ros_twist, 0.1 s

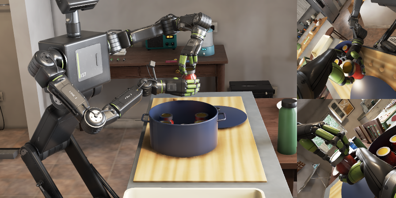R 470 266 1025, 16 98 -11, 99 -15 4, 51, tips 16 12 124, 21 78 125, 4 79 125, -13 81 122, -28 82 110. L 466 248 1083, -1 4 -100, 2 100 4, 63, tips 14 -8 124, 23 -86 125, 6 -85 125, -10 -42 57, -22 -41 52. Base. Camera 1488 -1437 1634, -56 76 -33, 81 58 -5

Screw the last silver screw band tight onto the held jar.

right_twist: {linear: {x: 0.000, y: 0.000, z: 0.000}, angular: {x: 0.00, y: 0.00, z: 0.00}}
right_gripper: {position: 0.036}
right_thumb: {thumb_x: 0.000, thumb_y: 0.000, thumb_z: 0.000}
right_index: {index_x: 0.000, index_y: 0.000, index_z: 0.000}
right_middle: {middle_x: 0.000, middle_y: 0.000, middle_z: 0.000}
right_ring: {ring_x: 0.000, ring_y: 0.000, ring_z: 0.000}
right_little: {little_x: 0.001, little_y: 0.012, little_z: -0.003}
left_twist: {linear: {x: 0.000, y: 0.000, z: 0.000}, angular: {x: 0.00, y: 0.00, z: 0.00}}
left_gripper: {position: 0.065}
left_thumb: {thumb_x: 0.000, thumb_y: -0.015, thumb_z: 0.000}
left_index: {index_x: 0.000, index_y: 0.016, index_z: 0.000}
left_middle: {middle_x: 0.000, middle_y: 0.000, middle_z: 0.000}
left_ring: {ring_x: 0.000, ring_y: 0.018, ring_z: 0.017}
left_little: {little_x: 0.004, little_y: 0.018, little_z: 0.011}
cmd_vel: {linear: {x: 0.000, y: 0.000}, angular: {z: 0.00}}
